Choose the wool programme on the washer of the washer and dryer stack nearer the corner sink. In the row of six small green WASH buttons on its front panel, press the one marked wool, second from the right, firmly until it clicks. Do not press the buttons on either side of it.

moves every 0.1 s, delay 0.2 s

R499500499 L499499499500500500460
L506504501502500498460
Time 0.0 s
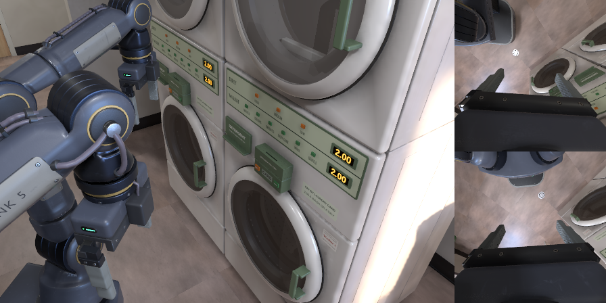C536 R469603333500600500521500598110e414574285 L454609445500600500521500598110e408572386

L518513505506499494460
R499499499 L529520507509498491500
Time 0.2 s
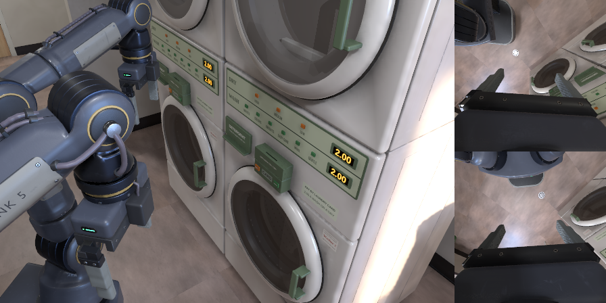C536 R469603333500600500521500598110e414574285 L455610446501600501521499598110e408572386

L537524508510497488460
L540526508510497486460
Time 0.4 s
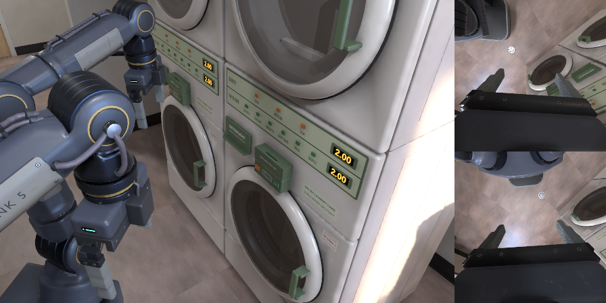C536 R469603333500600500521500598110e415574285 L461615448507599508519491598094e407572385

L541526508510497484460
L541524508509496484460e501500497
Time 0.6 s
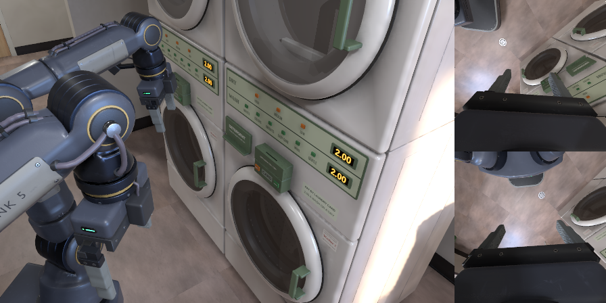C536 R469603333500600500521500598110e415574285 L473622450519597517515480597058e407573384

L540524508507496483460e504499500
L540524508506496483463
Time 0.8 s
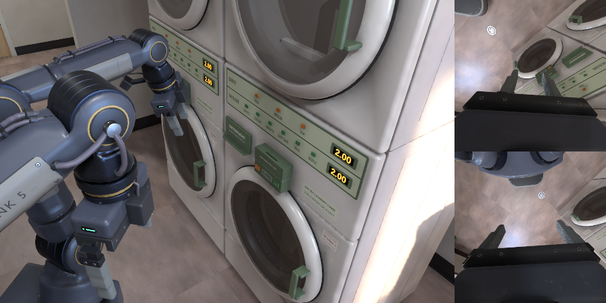C536 R469603333500600500521500598110e415574285 L479626452527594523511474596037e407573384

L538522507506496483500
L537520507505496482500
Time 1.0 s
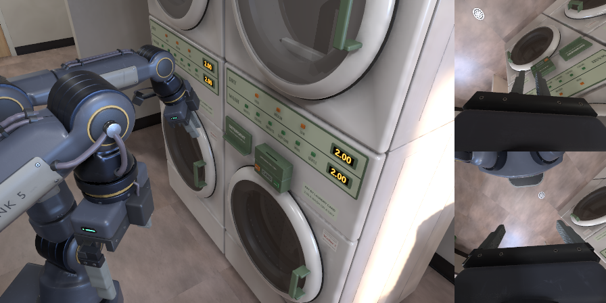C536 R469603333500600500521500598110e414574285 L488632454538588528504469595008e408572386

L536519506503496482500
L536519506502496481500
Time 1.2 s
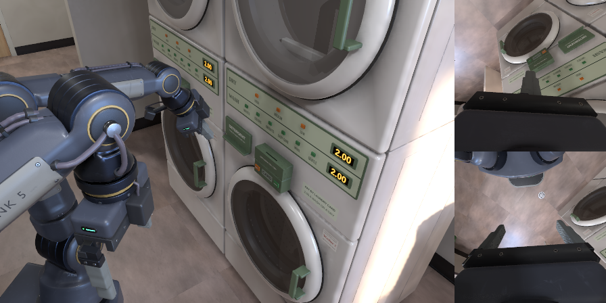C536 R469603333500600500521500598110e414574285 L497636456547582532497465593000e409572388

L533517506502496482500
L531515506502496482500
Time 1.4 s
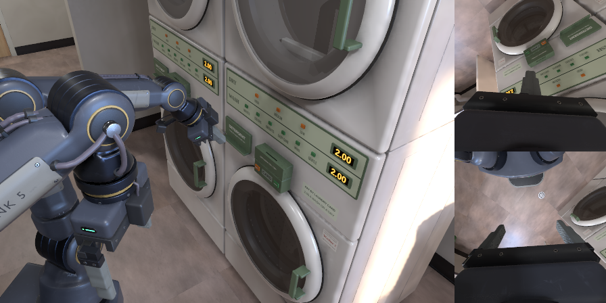C536 R469603333500600500521500598110e414574285 L507642457559572536487464593000e412572392

L530514506501496482500
L529513506500496482500
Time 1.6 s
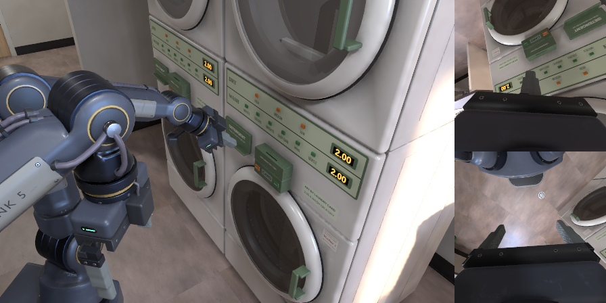C536 R469603333500600500521500598110e414574285 L512645459565565538482465592000e414573397

L528512506499496482500
L527511506499496482500
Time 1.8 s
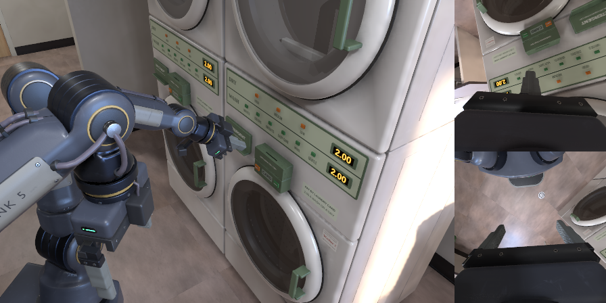C536 R469603333500600500521500598110e414574285 L520648461574554541473468591000e418574403

L526510505499496482500
L526509505499496482500
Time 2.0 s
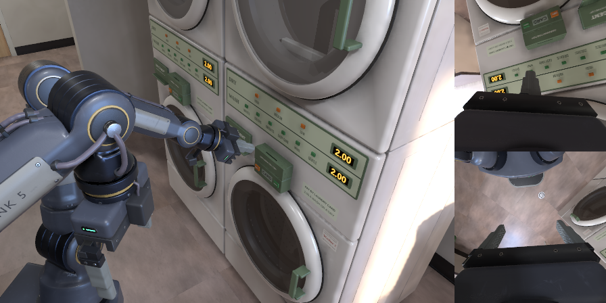C536 R469603333500600500521500598110e414574285 L525650462578547542468472590000e422576410

L524508506499496482500
L522506507498496482500
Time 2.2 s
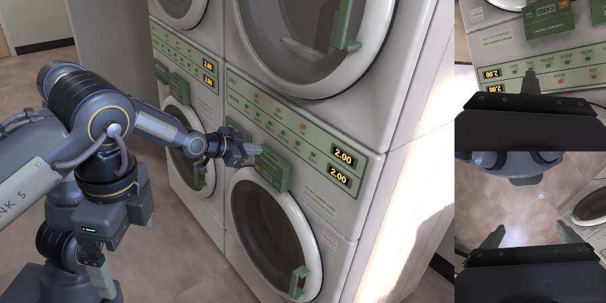C536 R469603333500600500521500598110e414574285 L532653464583534545460479589000e427579418

L521504508498496482500e527521527
L521503509499495482500e528523525
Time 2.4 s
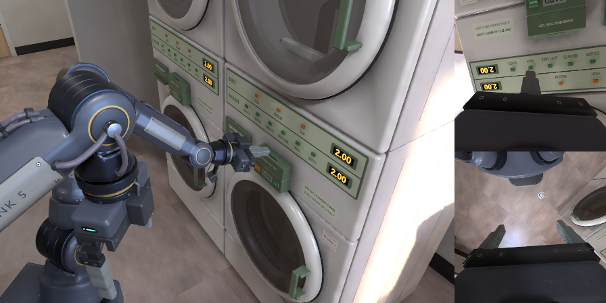C536 R469603333500600500521500598110e414574285 L536654465585526546456484589000e432583425

L521501509500495483500e526526524
L519499510500496485500
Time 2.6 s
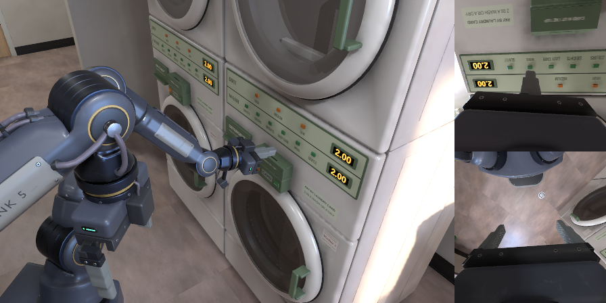C536 R469603333500600500521500598110e414574285 L541655467586515549451491587000e438588430

L516498510500497489500
L515498510500498494500
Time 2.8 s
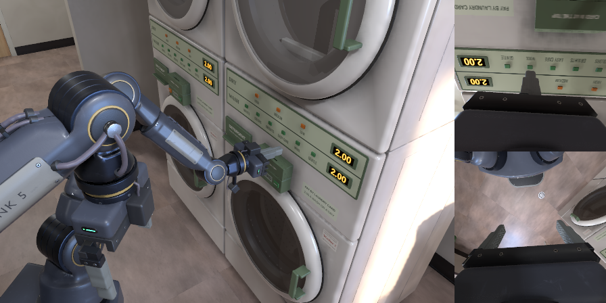C536 R469603333500600500521500598110e414574285 L545656470585505552448497585000e443594435

L516498510
L515498509
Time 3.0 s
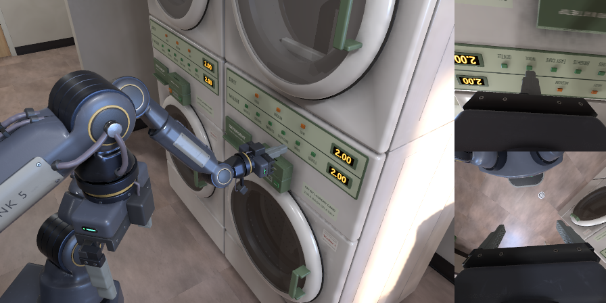C536 R469603333500600500521500598110e414574285 L549655472584501554446500584000e446597437

L512499507
L509499506
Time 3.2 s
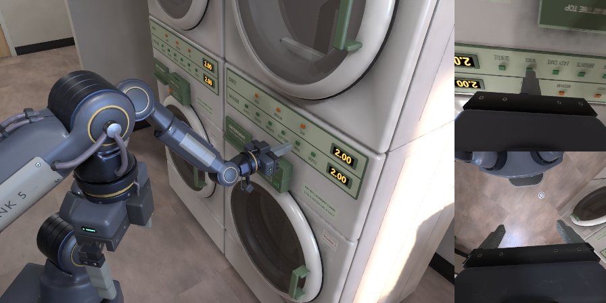C536 R469603333500600500521500598110e414574285 L553655475584500554446500584000e448599438

L507498505
L505499503
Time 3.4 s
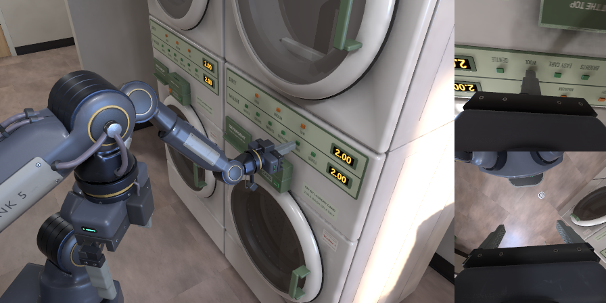C536 R469603333500600500521500598110e414574285 L555655476584500554446500584000e450600439

L504499502
L502499502
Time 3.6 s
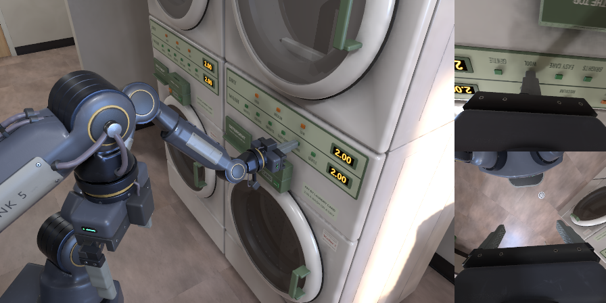C536 R469603333500600500521500598110e414574285 L557655477584500554446500584000e450601439

L502499502
hold
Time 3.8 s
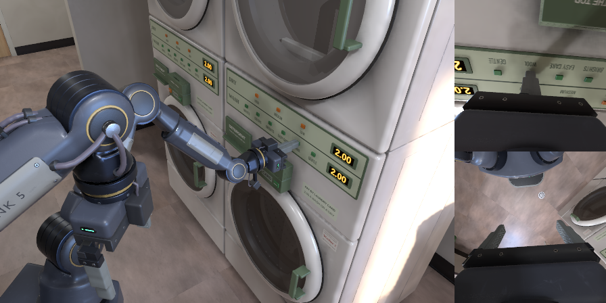C536 R469603333500600500521500598110e414574285 L557655477584500554446500584000e450601439

hold
L493499496
L482499489500500500540
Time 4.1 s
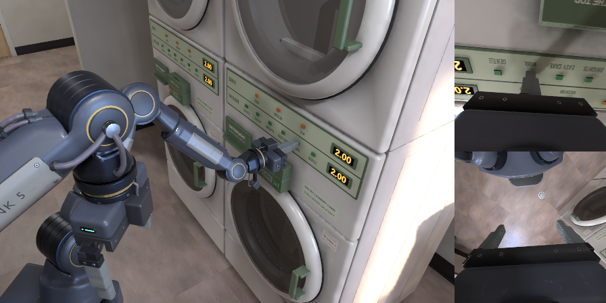C536 R469603333500600500521500598110e415574285 L557655477584500554446500584000e450601439

L472498482500500499540
L465498479500500499540
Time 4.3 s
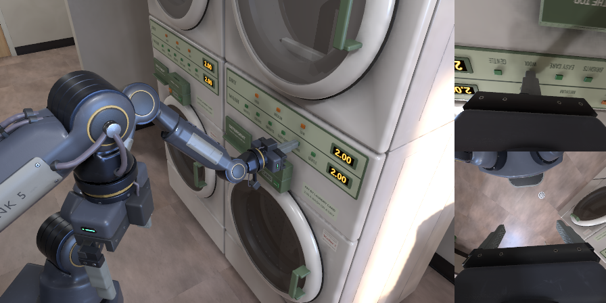C536 R470603333500600500521500598110e415574285 L555655476584500554446500584000e449599438

L464498478500500500540
L467498480500500500540
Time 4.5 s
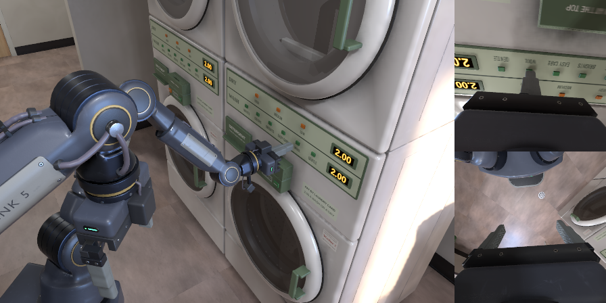C536 R470603333500600500521500598110e414574285 L548655472584500554446500584005e445596436

L472499483500499500540
L477499486500499500540
